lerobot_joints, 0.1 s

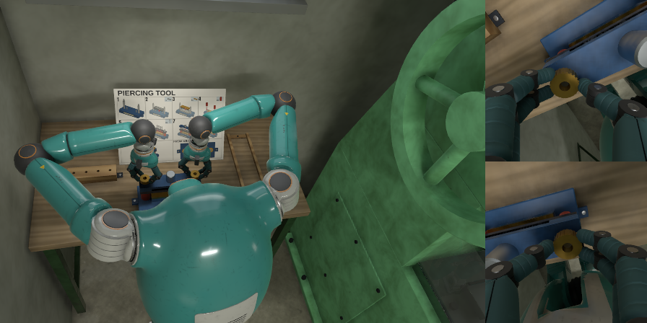R joints 96 51 -73 131 98 -87 -150, 290 -76 154, -1 -1 -100, -33 -94 1, 25, tips 0 -22 145, 12 20 147, -12 21 146. L joints 83 50 -60 128 93 -97 145, 314 93 153, 0 0 -100, -64 -76 1, 24, tips 0 21 145, 12 -20 146, -12 -21 146. Torso joints 485. Base. Camera -430 243 1216, 52 -37 -77, -38 -91 18
{"right_j1.pos": 95.9, "right_j2.pos": 50.5, "right_j3.pos": -72.7, "right_j4.pos": 130.8, "right_j5.pos": 97.7, "right_j6.pos": -86.7, "right_j7.pos": -150.1, "right_grip.pos": 20, "right_thumb_x.pos": 0.0, "right_thumb_y.pos": -21.6, "right_thumb_z.pos": 145.0, "right_index_x.pos": 11.5, "right_index_y.pos": 19.7, "right_index_z.pos": 146.9, "right_middle_x.pos": -11.5, "right_middle_y.pos": 21.4, "right_middle_z.pos": 146.4, "left_j1.pos": 83.5, "left_j2.pos": 50.4, "left_j3.pos": -60.2, "left_j4.pos": 128.3, "left_j5.pos": 93.4, "left_j6.pos": -97.1, "left_j7.pos": 144.8, "left_grip.pos": 19, "left_thumb_x.pos": 0.0, "left_thumb_y.pos": 21.1, "left_thumb_z.pos": 145.3, "left_index_x.pos": 11.5, "left_index_y.pos": -20.0, "left_index_z.pos": 146.4, "left_middle_x.pos": -11.5, "left_middle_y.pos": -20.7, "left_middle_z.pos": 146.3, "t1.pos": 485.2, "forward.pos": 0.0, "left.pos": 0.0, "turn_left.pos": 0.0}

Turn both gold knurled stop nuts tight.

{"right_j1.pos": 95.9, "right_j2.pos": 50.7, "right_j3.pos": -72.7, "right_j4.pos": 131.2, "right_j5.pos": 97.5, "right_j6.pos": -86.4, "right_j7.pos": -148.8, "right_grip.pos": 8, "right_thumb_x.pos": 0.0, "right_thumb_y.pos": -2.6, "right_thumb_z.pos": 137.0, "right_index_x.pos": 11.5, "right_index_y.pos": 2.7, "right_index_z.pos": 140.9, "right_middle_x.pos": -11.5, "right_middle_y.pos": 5.4, "right_middle_z.pos": 140.4, "left_j1.pos": 83.4, "left_j2.pos": 50.6, "left_j3.pos": -60.1, "left_j4.pos": 128.3, "left_j5.pos": 93.6, "left_j6.pos": -97.2, "left_j7.pos": 144.1, "left_grip.pos": 7, "left_thumb_x.pos": 0.0, "left_thumb_y.pos": 0.1, "left_thumb_z.pos": 137.3, "left_index_x.pos": 11.5, "left_index_y.pos": -4.0, "left_index_z.pos": 141.4, "left_middle_x.pos": -11.5, "left_middle_y.pos": -5.7, "left_middle_z.pos": 141.3, "t1.pos": 485.5, "forward.pos": 0.0, "left.pos": -0.2, "turn_left.pos": 0.0}
